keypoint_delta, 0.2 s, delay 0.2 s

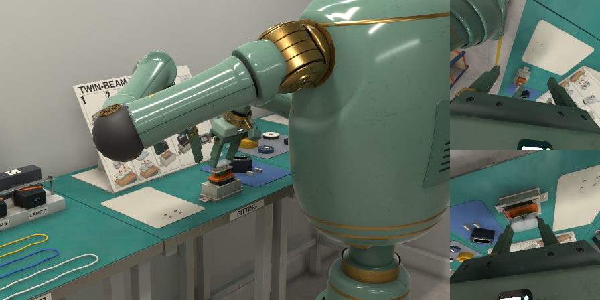R -8 510 1509, -28 93 22, -68 -3 -73, 51. L -106 435 1340, 19 93 30, -84 0 54, 99. Base. Camera 605, 0 31 95, 100 0 0

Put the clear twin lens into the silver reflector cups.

R500500500509501511489501489 L500500500 B500500500
